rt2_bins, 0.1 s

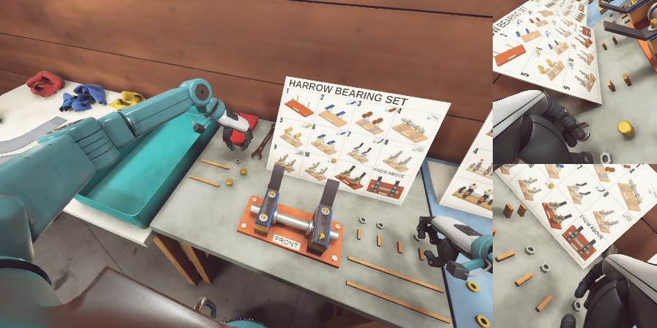R 451 -299 53, 0 1 -100, 99 17 0, 15, tips 18 26 107, 18 68 108, 7 43 74. L 586 236 77, 0 0 -100, -52 85 1, 18, tips 15 -30 124, 21 -63 126, 4 -63 126. Base. Camera 126 28 564, 61 24 -75, 36 -93 0

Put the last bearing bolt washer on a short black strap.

0 130 119 126 128 128 118 214 128 128 128 128 128 128 128 128 128 128 128 128 128 128 128 206 128 128 128 128 128 128 128 128 128 128 128 128
